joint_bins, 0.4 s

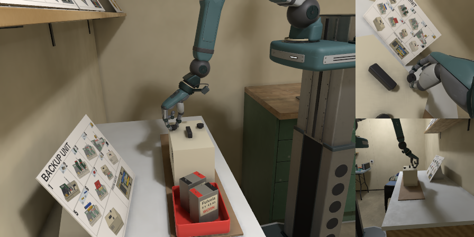R joints 0 54 113 -25 0, 585 18 187, 0 0 -100, 100 0 0, 6, tips 5 32 124, 23 61 125, 7 45 69. Torso joints 952. Camera 785 1007 587, -20 -92 -35, -97 23 -5

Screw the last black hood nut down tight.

128 128 128 128 128 0 129 123 129 125 134 130 128 128 128 128
